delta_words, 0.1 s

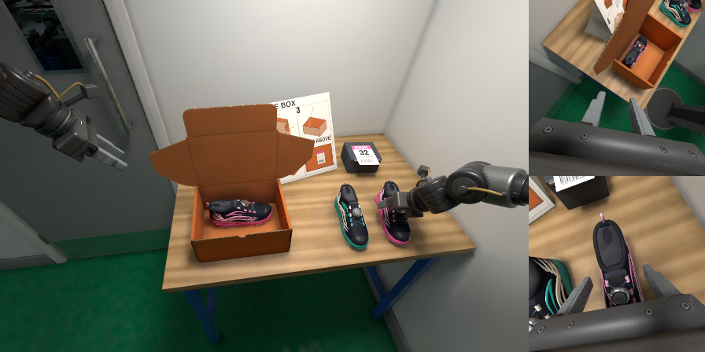R 424 634 515, 2 85 53, 100 0 -4, 88. L -338 378 446, 40 88 23, 50 0 -87, 40. Base. Camera 696, 0 70 72, 100 0 0

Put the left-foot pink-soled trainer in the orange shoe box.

R down 17 away 5 tipaway 0 L near 1 B500500500
